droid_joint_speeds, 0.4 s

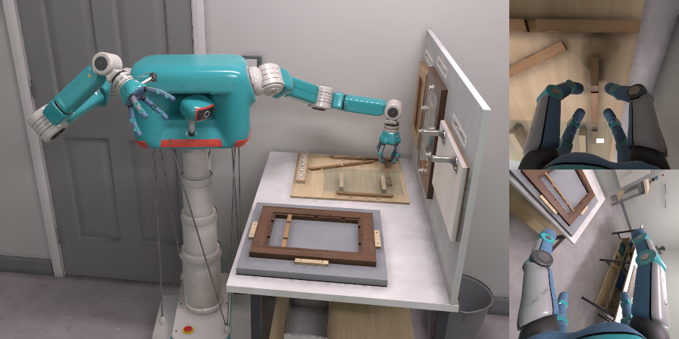R joints 66 42 -24 123 77 -84 87, 430 -62 1246, 41 67 -62, 91 -23 34, 126, tips 0 -73 123, 72 0 123, 0 72 123, -72 0 123. L joints -48 45 60 65 63 -87 -126, -128 774 861, -2 -1 -100, -61 80 0, 46, tips 0 30 123, 29 0 123, 0 -29 123, -30 0 123. Torso joints 512. Base. Camera 1961 221 1769, -91 0 -41, 1 100 -1

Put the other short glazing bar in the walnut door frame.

[0.00, 0.00, 0.00, 0.00, 0.00, 0.00, 0.00, 0.00, 0.000, 0.000, 0.000, 0.000, 0.000, 0.000, 0.000, 0.000, 0.000, 0.000, 0.000, 0.000, 0.01, 0.00, -0.01, -0.03, -0.01, 0.02, -0.01, 0.64, 0.000, 0.000, 0.000, 0.000, 0.000, 0.000, 0.000, 0.000, 0.000, 0.000, 0.000, 0.000, 0.000, 0.000, 0.000, 0.000]
